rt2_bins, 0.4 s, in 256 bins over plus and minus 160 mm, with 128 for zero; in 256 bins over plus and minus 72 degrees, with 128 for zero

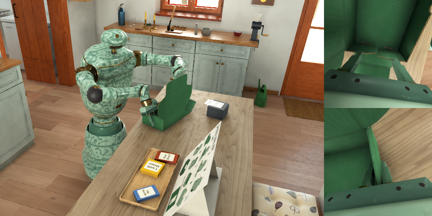R 580 -116 29, 46 1 -89, 1 -100 0, 17. L 566 124 86, -1 0 -100, -100 1 1, 79. Base. Camera 1443 -1240 893, -52 71 -47, 80 60 4

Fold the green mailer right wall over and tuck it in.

0 128 124 125 121 128 128 218 128 128 128 128 128 128 67 128 128 128
